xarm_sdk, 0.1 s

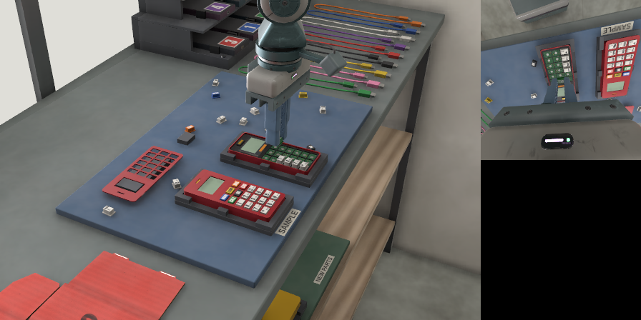R 547 71 66, 0 0 -100, 17 99 0, 12. Camera 302 816 556, 31 -76 -57, -92 -38 0
arm.set_servo_cartesian([547.3, 70.7, 65.7, -179.9, 0.1, 170.2])
arm.set_gripper_position(95)

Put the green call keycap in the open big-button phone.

arm.set_servo_cartesian([548.0, 86.9, 57.6, -180.3, -0.1, 175.2])
arm.set_gripper_position(63)
